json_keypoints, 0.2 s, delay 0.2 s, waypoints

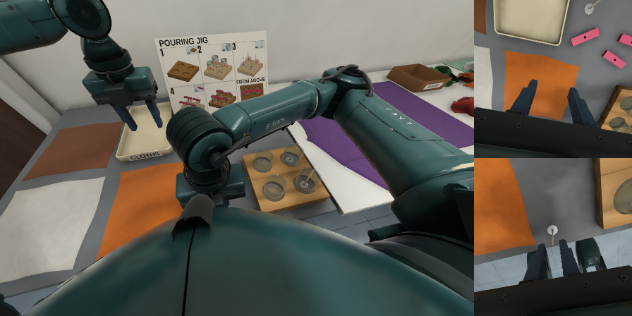R 243 0 98, 0 -1 -100, 0 -100 1, 22. L 453 144 187, 0 0 -100, 0 -100 0, 51. Base. Head -12 52. Camera 103 -15 441, 61 -12 -78, -20 -98 0
{"right": {"points": [243.8, 1.1, 218.1, 243.3, 21.6, 98.0, 243.5, -20.8, 98.2]}, "left": {"points": [452.5, 144.3, 307.0, 453.0, 108.8, 187.0, 453.1, 180.1, 187.0]}, "base": [0.0, 0.0, 0.000], "head": [-0.201, 0.900]}

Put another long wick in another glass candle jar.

{"right": {"points": [243.4, 0.4, 207.1, 243.4, 21.2, 87.1, 243.4, -20.5, 87.1]}, "left": {"points": [452.1, 144.3, 306.6, 452.7, 108.8, 186.5, 452.8, 180.1, 186.6]}, "base": [-0.1, 0.3, 0.000], "head": [-0.199, 0.899]}
